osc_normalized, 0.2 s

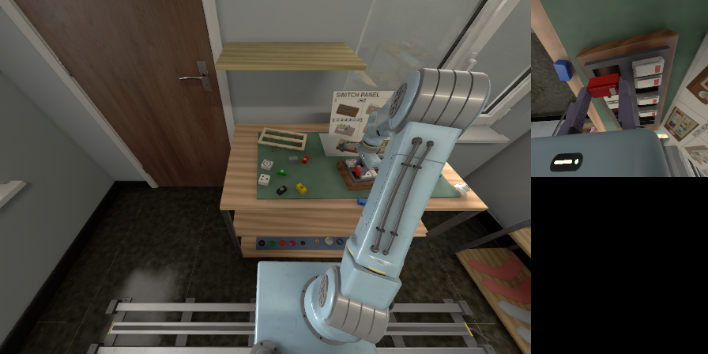R 534 -191 104, 0 1 -100, 99 14 0, 41. Base. Camera 17 186 637, 64 1 -77, 2 -100 0

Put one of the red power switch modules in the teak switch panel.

[0.000, 0.012, -0.063, 0.000, 0.000, 0.000, 0.13, 0.000, 0.000, 0.000]
